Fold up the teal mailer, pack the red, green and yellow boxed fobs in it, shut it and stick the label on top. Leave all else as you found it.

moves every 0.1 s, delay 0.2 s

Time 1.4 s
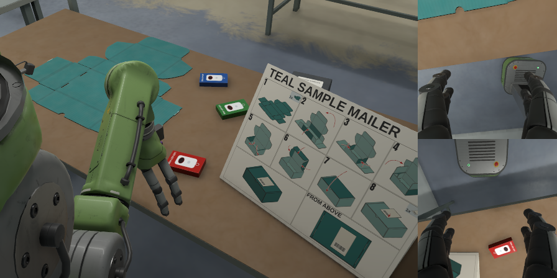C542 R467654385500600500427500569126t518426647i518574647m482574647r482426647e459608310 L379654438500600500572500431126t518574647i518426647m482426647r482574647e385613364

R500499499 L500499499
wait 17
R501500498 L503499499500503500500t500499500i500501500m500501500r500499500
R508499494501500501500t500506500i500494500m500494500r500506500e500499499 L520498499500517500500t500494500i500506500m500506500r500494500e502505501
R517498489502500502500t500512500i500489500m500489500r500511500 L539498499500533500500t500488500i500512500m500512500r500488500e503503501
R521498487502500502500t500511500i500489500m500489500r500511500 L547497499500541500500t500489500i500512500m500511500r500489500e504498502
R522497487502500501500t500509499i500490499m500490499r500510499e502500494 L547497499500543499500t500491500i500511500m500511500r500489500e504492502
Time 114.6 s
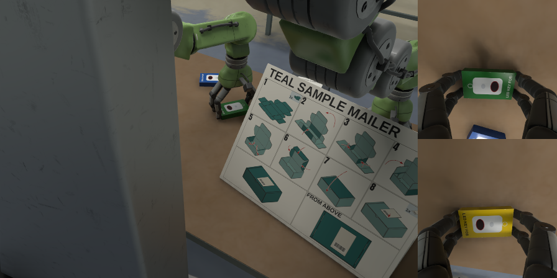C542 R614675443500600500405500532087t518446647i518550647m482550647r482447646e566583389 L519675480500600500406500467087t519554647i518451647m482450647r482553647e471585425

R498486499i500484500 L499487499
R498476499 L499478499
R498471498 L498472499
R498479499 L498480499
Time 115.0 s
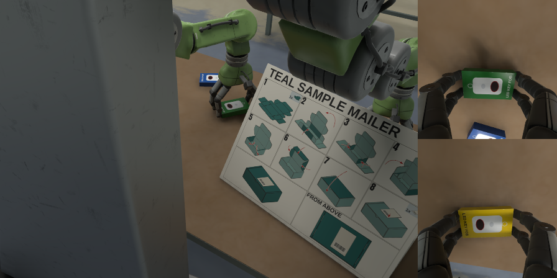C542 R614672443500600500405500532087t518446647i518550647m482550647r482447646e564585387 L519672480500600500406500467087t519554647i518451647m482450647r482553647e470585423

R498492499 L498492499
hold
hold
hold
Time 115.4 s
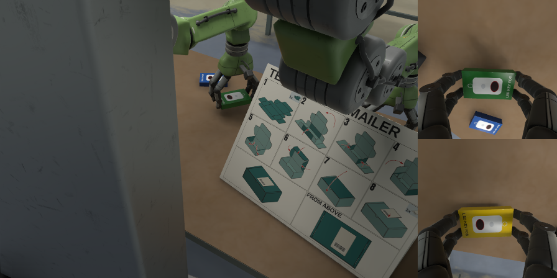C542 R614665442500600500405500532087t518446647i518550647m482550647r482447646e564585387 L518665479500600500406500467087t519554647i518451647m482450647r482553647e469584423

hold
R498498498
R498498498
hold
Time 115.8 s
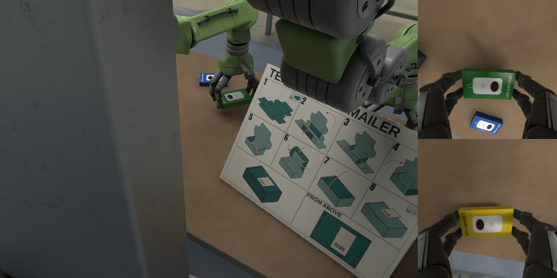C542 R614665443500600500405500532087t518446647i518550647m482550647r482447646e564585386 L519665480500600500406500467087t519554647i518451647m482450647r482553647e469584423

L499499499
hold
hold
R498486499500492500500 L499486499500513500500
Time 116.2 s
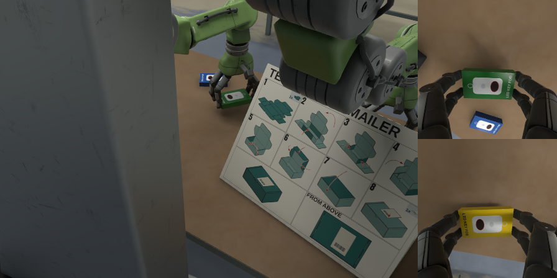C542 R614665442500600500405500532087t518446647i518550647m482550647r482447646e564585386 L519665479500600500406500467087t519554647i518451647m482450647r482553647e469584422

R498474499500483500500 L498474499500526500500e498501498
R498469499501480500500 L498471499500531500500
R498470498500480500500 L497476498500531500500
R499470499500480500500 L498481499500531500500
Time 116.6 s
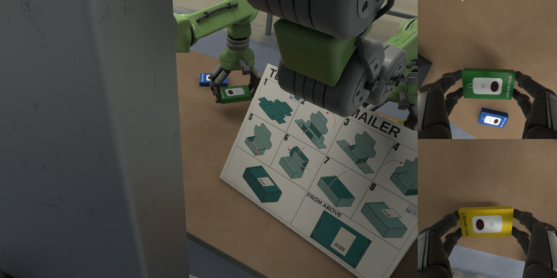C542 R614659442500600500401500517087t518446647i518550647m482550647r482447646e562584385 L519658479500600500400500490087t519554647i518451647m482450647r482553647e468585421

R499470500500480500500 L497486499500531500500
R499470500499480500500 L495489498500531500500
R499471499499480500500 L493490495500531500500
R498470499500480500500 L489492492500531501500
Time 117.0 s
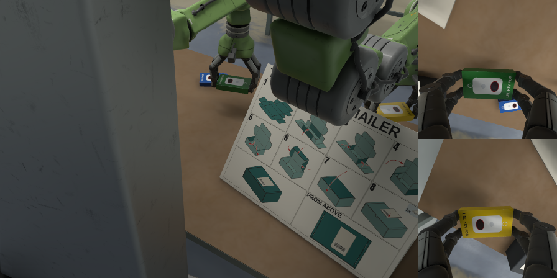C542 R614646442500600501401500487087t518446647i518550647m482550647r482447646e562580385 L518651479500600501407500536087t519554647i518451647m482450647r482553647e466585420

R498470499500480500500 L486492490500531500500
R498470499500480500500 L483492489500530500500
R497471499500480500500 L481493488500530500500
R497470499499480500500 L479494486499531500500
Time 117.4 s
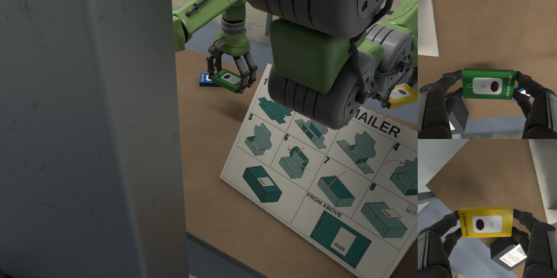C542 R614634442500600500409500458087t518446647i518550647m482550647r482447646e562575385 L513648476500600501433500574087t519554647i518451647m482450647r482553647e462588416

R495470500499480500500 L476495484499531501500
R494470500500480500500 L474495483500531501500
R493471499500480500500 L472496481500531500500
R492471498500480500500 L470496480500531500500
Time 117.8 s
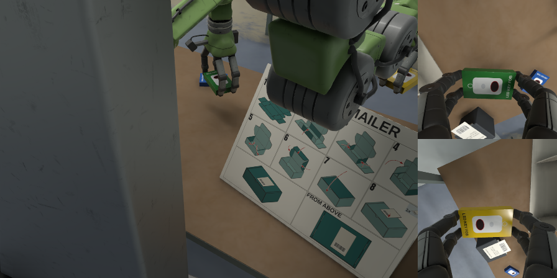C542 R613621442500600500425500433087t518446647i518550647m482550647r482447646e562569385 L504645470500600501472500596087t519554647i518451647m482450647r482553647e455592409

R491471499500480501500 L468497479499531500500
R491471499499481500500 L466498478499531501500
R491473500500482500500e496475500 L467499478500529501500e489505488
R494484499500488500500 L479500486500518501500e488509486
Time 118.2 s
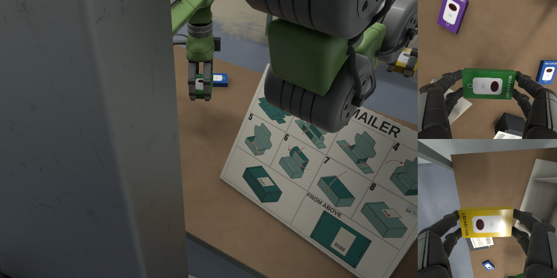C542 R610609442500600500448500414087t518446647i518550647m482550647r482447646e560561385 L491644462501600500518500598087t519554647i518451647m482450647r482553647e445596399

R497494499 L492500494500506500500e496505495
Le500502501
hold
L500500500
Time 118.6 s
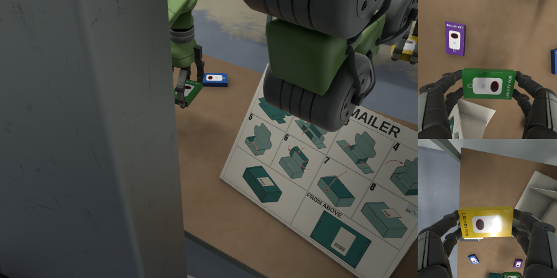C542 R608604442500600500461500408087t518446647i518550647m482550647r482447646e559557385 L484644457500600500540499592087t519554647i518451647m482450647r482553647e442599395

hold
hold
L499500499
L500500500
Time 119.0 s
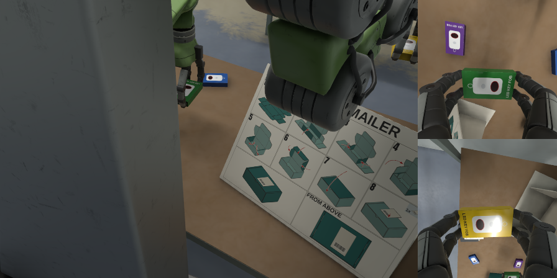C542 R609604442500600500461500408087t518446647i518550647m482550647r482447646e559557384 L484644457500600500539500592087t519554647i518451647m482450647r482553647e442599395

hold
hold
hold
B500502500
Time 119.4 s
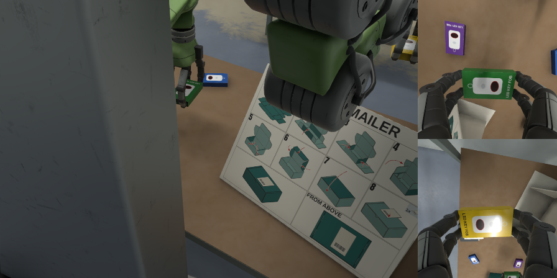C542 R608604442500600500461500408087t518446647i518550647m482550647r482447646e559557385 L485644457500600500539500592087t519554647i518451647m482450647r482553647e442599395

B500507499
B499514498
B499521496
B499529495
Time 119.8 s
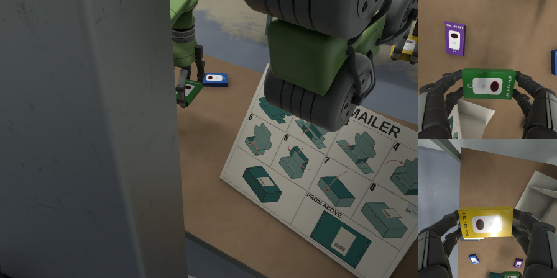C542 R608604442500600500460500408087t518446647i518550647m482550647r482447646e557557385 L484644458500600500539500592087t519554647i518451647m482450647r482553647e439599396

B499536494
B498542494
B498547493
B497552492
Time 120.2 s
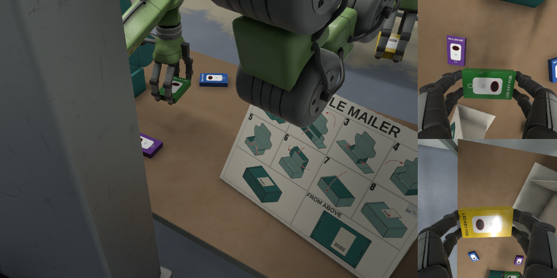C542 R596604445500600500459500409087t518446647i518550647m482550647r482447646e544557389 L473644462500600500541500591087t519554647i518451647m482450647r482553647e427599402

B497557490
B497561490
B498564490
B498566490
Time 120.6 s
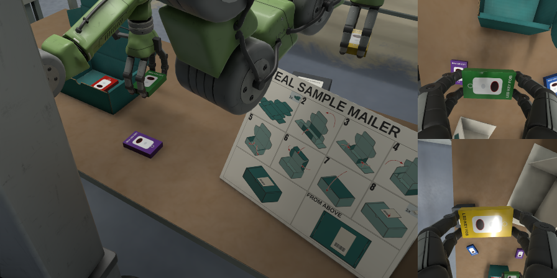C542 R577604450500600500457500410087t518446647i518550647m482550647r482447646e522557395 L454644470500600500543500590087t519554647i518451647m482450647r482553647e406599411

B497568489
B497569488
B497569489
B497568489
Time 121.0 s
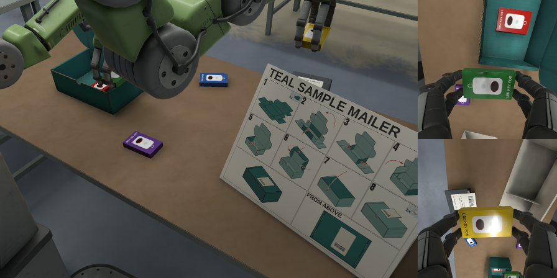C542 R554604457500600500454500411087t518446647i518550647m482550647r482447646e497557404 L431644481500600500546500589087t519554647i518451647m482450647r482553647e381599424

B497566489
B498563489
B498560491
B498556491
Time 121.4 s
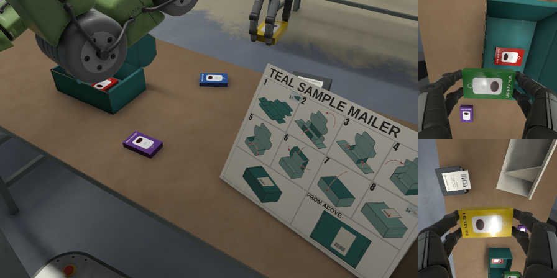C542 R530604464500600500451500413087t518446647i518550647m482550647r482447646e472557413 L409644493500600500549500587087t519554647i518451647m482450647r482553647e357599437

B498552492
B498547492
B498540494
B498533495
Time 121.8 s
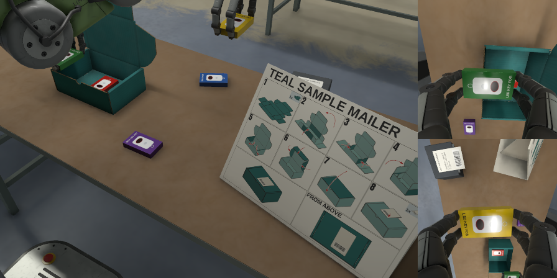C542 R511604472500600500449500414087t518446647i518550647m482550647r482447646e453557422 L390644503500600500551500586087t519554647i518451647m482450647r482553647e338599448

L501499498 B499527496
B499520496
R502500498 B500513497
hold
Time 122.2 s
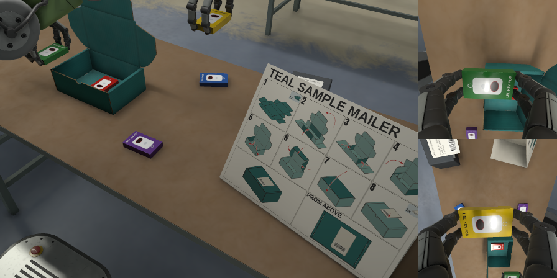C542 R500604476500600500447500415087t518446647i518550647m482550647r482447646e443557426 L380644509500600500552500585087t519554647i518451647m482450647r482553647e328599454

hold
hold
hold
hold
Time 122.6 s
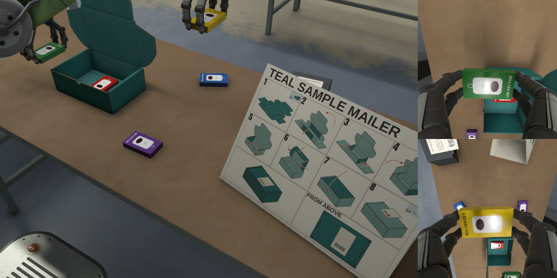C542 R499604477500600500447500415087t518446647i518550647m482550647r482447646e442557427 L379644510500600500553500585087t519554647i518451647m482450647r482553647e327599455

hold
hold
hold
Rt500508500m500483500r500521500
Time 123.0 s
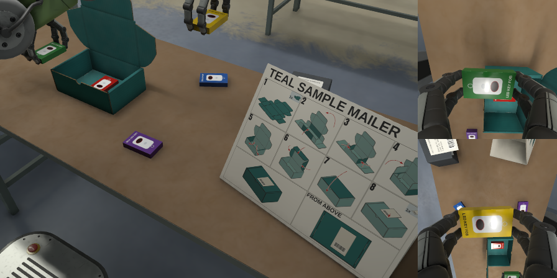C542 R499604476500600500447500415087t518446647i518550647m482550647r482447646e442557427 L379644510500600500553500585087t519554647i518451647m482450647r482553647e327599455

hold
R497500498 L501499499
R481508495 L508500501
R461518491 L517500503
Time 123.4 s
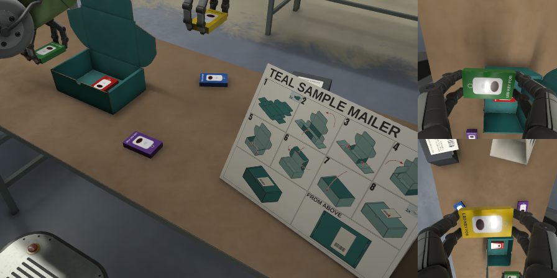C542 R499604476500600500447500415087t518446647i518550647m482550647r482447646e441557426 L379644510500600500553500585087t519554647i518451647m482450647r482553647e327599455

R450523490 L522501504
R449524492e466529482 L523502505e510497508
R450526496 L523505505
R451528500 L523507506
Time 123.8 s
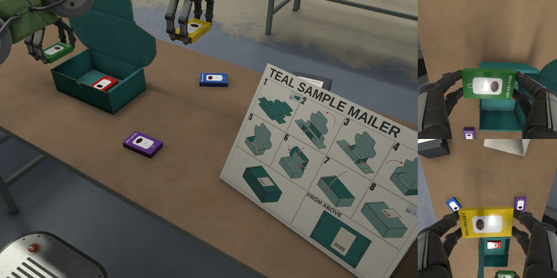C542 R484611473501600500447501415087t518446647i518550647m482550647r482447646e428567419 L387645511500600500553500585087t519554647i518451647m482450647r482553647e333597459

R452529506 L521510507
R454530510 L518513507
R455530514 L512517507
R455529516 L507520507
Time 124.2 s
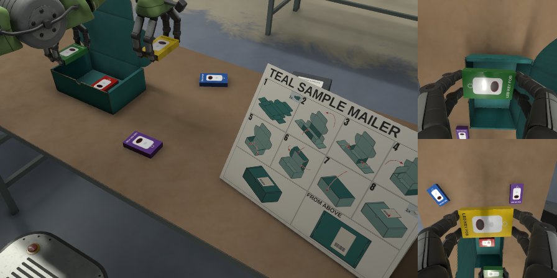C542 R463624475501600500447500415087t518446647i518550647m482550647r482447646e416578414 L396649514499600500553501585087t519554647i518451647m482450647r482553647e340597464

R456528519 L503522505i500516499m500517500r500479500
R458528522 L501521503
R460526527 L499520501
R462524530 L499518500
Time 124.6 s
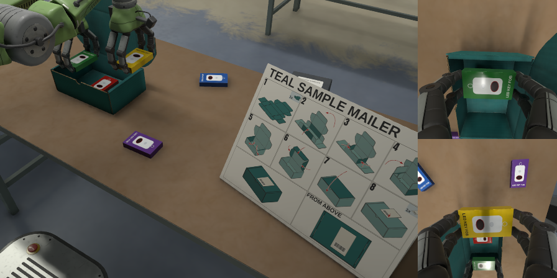C542 R445636482500600499447500415087t518446647i518550647m482550647r482447646e411585414 L400658517500600500553501585087t519554647i518451647m482450647r482553647e342598466

R466527530 L499517499
R471531527 L500516499
R483537519 L500515499
R497542511 L499514499
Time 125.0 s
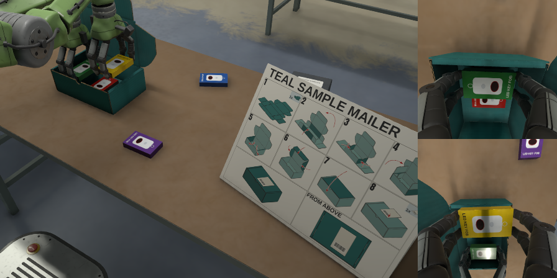C542 R429649495500600499447499415087t518446647i518550647m482550647r482447646e408590422 L400666517500600500553500585087t519554647i518451647m482450647r482553647e342600466

R503542504 L499511499
R503538500 L499509499
R501530499 L500507499
R501521499 L499507499
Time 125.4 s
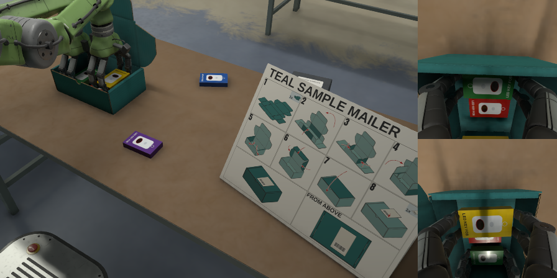C542 R427666500500600499447499415087t518446647i518550647m482550647r482447646e409594426 L400672517500600500553500585087t519554647i518451647m482450647r482553647e342601466

R500511499 L499504499
R500503499 L500501499
hold
hold
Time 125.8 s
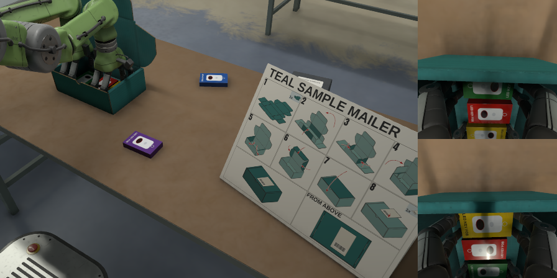C542 R427674500500600500447500415087t518446647i518550647m482550647r482447646e409596426 L400674517500600500553500585087t519554647i518451647m482450647r482553647e342601466

hold
hold
R500500499
R501500499
hold
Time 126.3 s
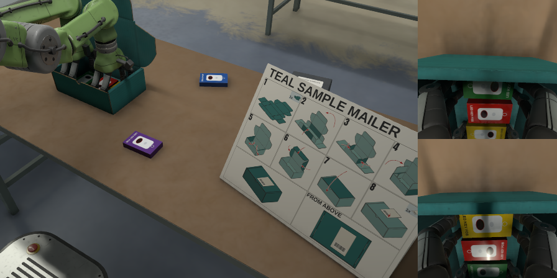C542 R428674500500600500447500415087t518446647i518550647m482550647r482447646e409596426 L400674517500600500553500585087t519554647i518451647m482450647r482553647e342601466

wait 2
Rt500504500i500491500m500490500r500512501 Lt500495500i500509500m500509500r500488501
Rt500501500i500499500m500499500r500501500 Lt500499500i500501500m500501500r500499500
Rt500499500i500501500m500501500r500499500 Lt500501500i500499500m500499500r500501500
Rt500499500i500502500m500502500r500499500 Lt500502500i500499500m500499500r500501500
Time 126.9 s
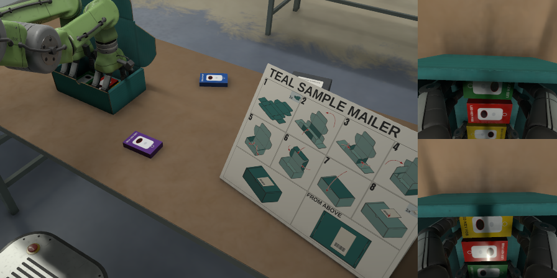C542 R428674500500600500447500415088t518446647i518550647m482550647r482447647e409596426 L400674517500600500553500585088t519554647i518451647m482450647r482554647e342601466

Rt500498500i500502500m500502500r500498500 Lt500502500i500498500m500498500r500502500
Rt500497500i500502500m500502500r500498500 Lt500503500i500498500m500497500r500502500
Rt500494500i500507500m500507500r500494500 Lt500505500i500492500m500492500r500506500
Rt500496500i500507500m500507500r500496500 Lt500503500i500492500r500504500
hold
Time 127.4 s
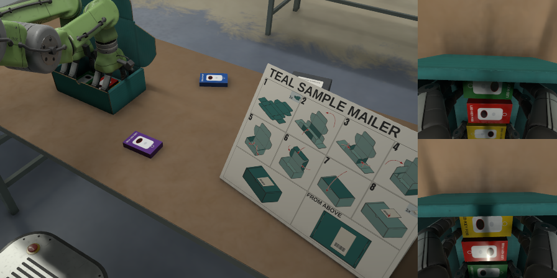C542 R428674500500600500447500415097t518441647i518554647m482555647r482443647e409596426 L400674517500600500553500585097t519559647i518446647m482445647r482557647e342601466

hold
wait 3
Rt500501500
R500495499 L500495499
R500485499 L500485499
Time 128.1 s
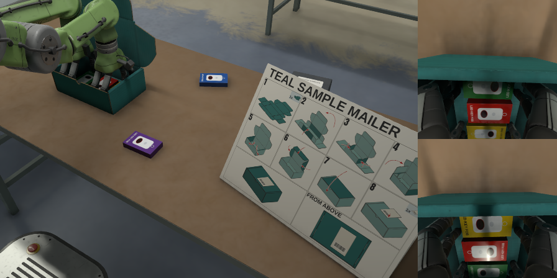C542 R428674500500600500447500415103t518440647i518559647m482559647r482440647e409596426 L400674517500600500553500585104t519560647i518440647m482440647r482560647e342601466

R500472500 L500472499
R500461500 L499461499
R498456497 L498456497
R495456492 L495457493
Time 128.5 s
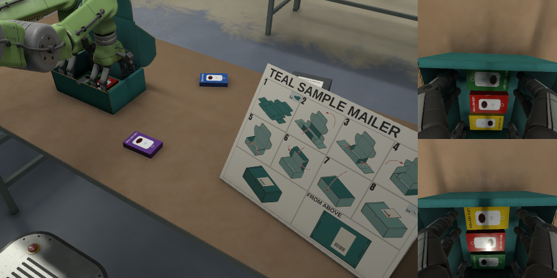C542 R428664500500600500447500415103t518440647i518559647m482559647r482440647e409594425 L400664517500600500553500585104t519560647i518440647m482440647r482560647e342599465

R494465491e497487493 L495465491t500500499e499495499
R496481494 L496480494
R498493498 L499493498
hold
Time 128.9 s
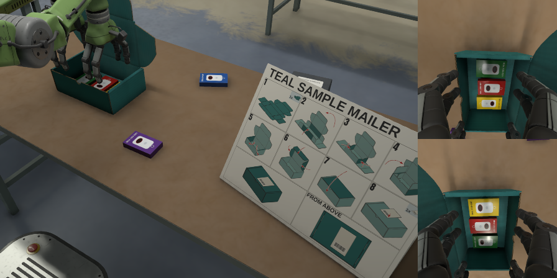C542 R426649497500600501447501415103t518440647i518559647m482560647r482440647e408589422 L398649514501600501553499585104t519560647i518440647m482440647r482560647e340597464

L500499500
R500500499
hold
hold
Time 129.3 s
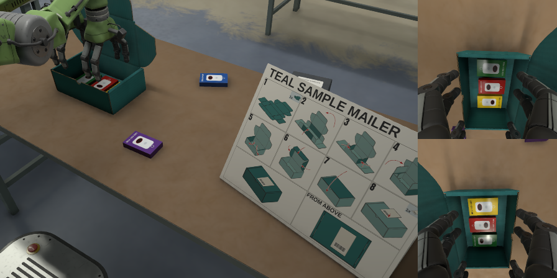C542 R426650497500600500447500415103t518440647i518559647m482560647r482440647e408589422 L398649515500600500553500585104t519560646i518440647m482440647r482560647e341597464

hold
R499499499
hold
hold
hold
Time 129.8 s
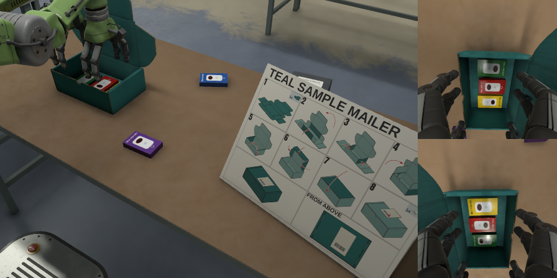C542 R426649497500600500447500415103t518440647i518559647m482560647r482440647e408589422 L398649515500600500553500585104t519560646i518440647m482440647r482560647e341597464

R514494485502500500500t500502500i500499500m500499500r500502500 L480494501500500498500t500497500i500501500m500501500r500498500
R528488472504501500500t500508500i500494500m500493500r500508500 L461488504501500496500t500492500i500507500m500507500r500492500
R533486466504501500500t500511500i500490500m500489500r500512500 L453485507501500494500t500488500i500511500m500511500r500488500
R533485466504500500500t500510500i500489500m500489500r500512500 L453485510501499494500i500511500m500511500r500488500
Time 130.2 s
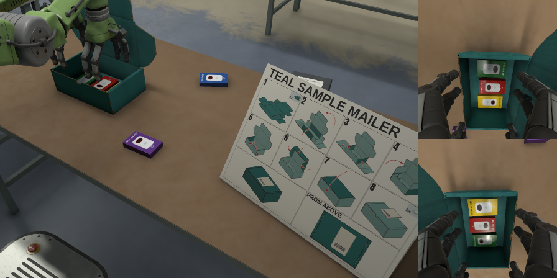C542 R430648493500600502447501415101t518442647i518559647m482559647r482441647e408590416 L393648516502600500553499585102t519558646i518441647m482441647r482559647e335598461

R533485467505500501500i500489499m500489498r500512496 L455485515500499494500t500494500i500511498m500511498r500488496
R534486469505501501500t500504499i500489493m500489492r500512490 L458485519500499493500t500496501i500511493m500511493r500488491
R535485470507501500500t500504499i500488489m500488488r500513485 L460485523500499490500t500496499i500512487m500512487r500487485
R534484475509501500500t500506495i500488486m500488487r500511489 L465485526501499488500t500494495i500512486m500512486r500489488
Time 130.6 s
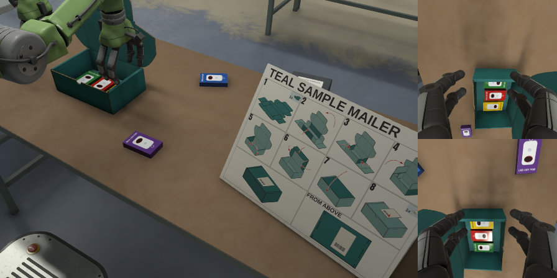C542 R444641479499600510446507416076t518453647i518545646m482545646r482458644e409590405 L374641521512599501551493586076t519547646i518455646m482455646r482543644e325599458

R530487496510501501500t500508492i500489490m500489491r500511494 L484487531502499487500t500492491i500511491m500511491r500490493
R528491521509501501500t500509488i500490494m500490495r500503498 L505491536501498487500t500491489i500510496m500510496r500497498
R526495536507500501500t500511488i500498498m500498498r500503499 L521495539501498490500t500489489i500503499m500503499r500496499
R524498541506500500500t500509492i500496499m500496499r500503499 L528498539501499492500t500490493i500504500m500504500r500496500
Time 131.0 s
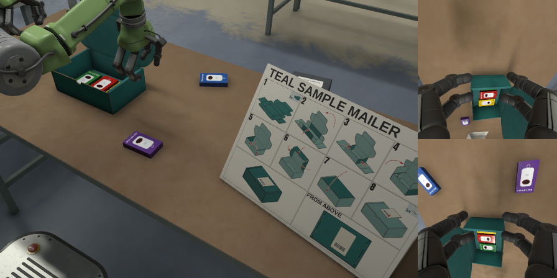C542 R458636474498597523445518419051t518462640i518529632m482529631r482472631e412590404 L364635533530595502548483586052t519538640i518471631m482471631r482528631e323598464

R520499542505501500500t500507497m500498500 L530499535501499494500t500493497m500502500
R514498539505501500500t500506500i500497500 L528498530501499495500t500496500i500501500m500501500r500499500
R507497524t500496503i500497499m500497499r500504499 L518498518t500504502i500504498m500504498r500496498
R501498509t500502500i500499500m500499500r500501500 L508498506501500498500t500498500i500501500m500501500r500499500
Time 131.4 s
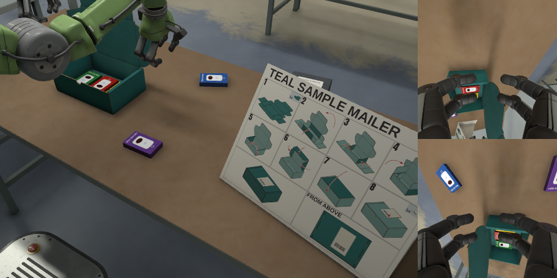C542 R469635494497595531444524421034t518474631i518525630m482525630r482475630e421588416 L377635551541591503544477587035t519526631i518475631m482475631r482525631e327595478

R499499501 L502499499
Lr500501501
L500500499t500498499
hold
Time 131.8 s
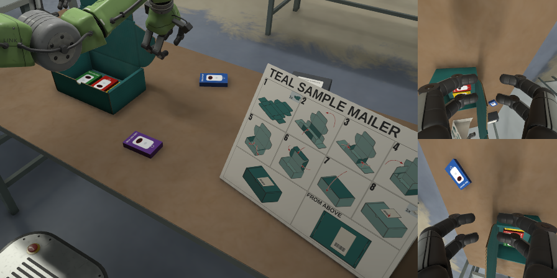C542 R469635497497595532444525421032t518475631i518523630m482524630r482477630e422588418 L379634553543590503544476587033t519525631i518477631m482476631r482523631e328595479

hold
hold
R499499499
R499499499
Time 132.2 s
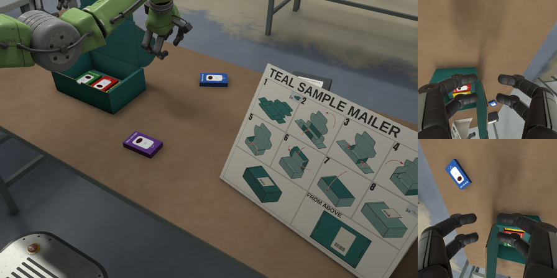C542 R470635497497595532444525421032t518476631i518524630m482524630r482476630e422588418 L380635553543590503544476587032t519524631i518476631m482476631r482524631e328595480

hold
hold
hold
R486500507t500504499i500495500m500495500r500505500 L514499489t500495500i500505500m500505500r500495500
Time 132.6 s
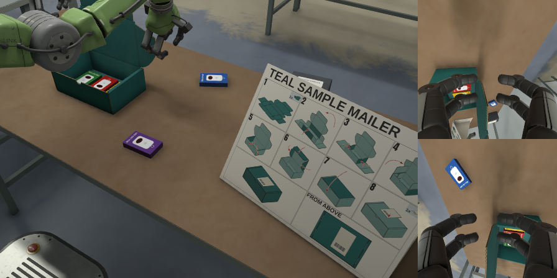C542 R469635497497595533444525421032t518476631i518524630m482524630r482476630e422588418 L380635553543590503544476587032t519524631i518476631m482476631r482524631e328595480

R473500514 L528499480
R469499516t500504500m500495500 L531499479t500496500i500505500m500505500r500495500
R473498514t500503500i500495500m500495500r500505500 L526499483t500497500i500505500m500505500r500495500
R482499510m500495500r500505500 L517499488i500505500m500505500r500495500
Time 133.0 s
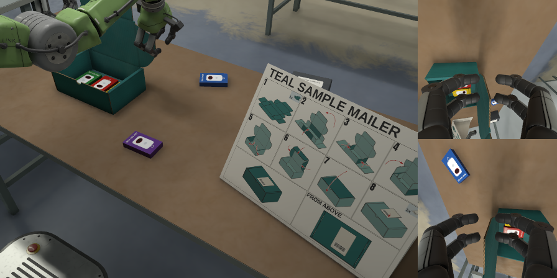C542 R461635502497595532444525421023t518480630i518519630m482519630r482481630e419589419 L389635547543590503544476587022t519519631i518481631m482481631r482519631e331595476

R490500506t500503500i500495500m500495500 L509499493t500497500i500505500m500505500r500495500
Rt500503500i500495500m500495500r500505500 Lt500497500i500505500m500505500r500495500
Rt500504500i500495500m500495500r500505500 Lt500496500i500505500m500505500r500495500
Rt500504500i500495500m500495500r500505500 Lt500496500i500505500m500505500r500495500
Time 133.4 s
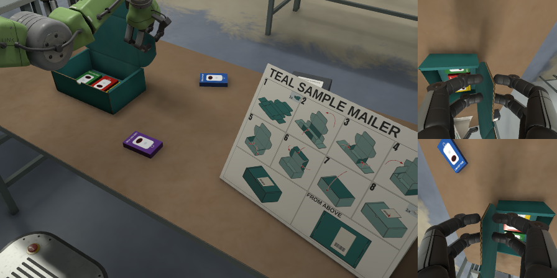C542 R456635505497595532444525421015t518483630i518514630m482513630r482486630e418589420 L394635544543590503544476587013t519516631i518487631m482487631r482514631e332596475

Rt500504500i500495500m500495500r500505500 Lt500496500i500505500m500505500r500495500
Rt500504500i500495500m500495500r500505500 Lt500496500i500506500m500505500r500499500
Rt500504500i500495500m500498500r500505500 Lt500496500m500505500
R499499499t500504500i500496500m500501500r500499500 Lt500495499i500500499m500501499
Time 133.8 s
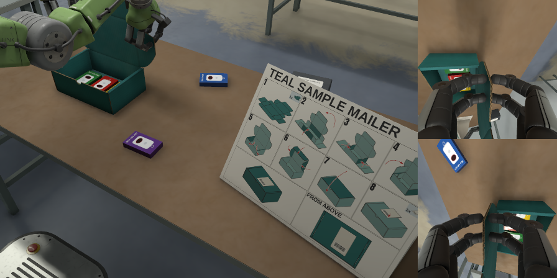C542 R456635505497595532444525421004t518488630i518508631m482508631r482491631e418589420 L394635544543590503544476587003t519511631i518492631m482492631r482510631e332596475

Rt500502500i500500499r500500499 Lt500498498i500505497m500505497r500493497
Rt500504497i500492495m500492495r500509494 Lt500493494i500513491m500512491r500485491
R499500499500502500500t500508493i500485489m500484490r500517489 L500499499500498500500t500489491i500520485m500519486r500480486
R497499496500510501500t500512491i500479485m500480486r500521485 L498499496500489500500t500488491i500521485m500520485r500480486
